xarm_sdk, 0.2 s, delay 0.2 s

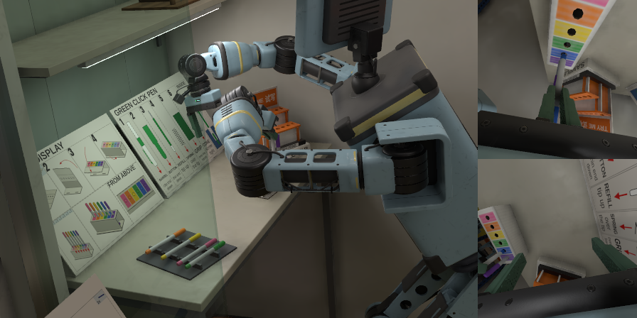R 565 -288 144, -21 11 -97, 86 -46 -24, 110. L 386 -216 145, -35 -61 -71, 88 -48 -2, 10. Base. Camera 243 1628 824, 12 -92 -37, -99 -9 -10
right.set_servo_cartesian([565.0, -288.4, 143.9, -166.3, 0.0, 62.0])
right.set_gripper_position(850)
left.set_servo_cartesian([385.5, -216.3, 145.0, -178.3, 45.0, 62.6])
left.set_gripper_position(76)
base.move(0.0, 0.0, 0.0)

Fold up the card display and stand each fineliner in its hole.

right.set_servo_cartesian([564.9, -288.4, 144.0, -166.3, 0.0, 62.0])
left.set_servo_cartesian([385.0, -216.4, 136.8, -178.9, 44.8, 62.2])
left.set_gripper_position(55)
base.move(0.0, 0.1, 0.0)
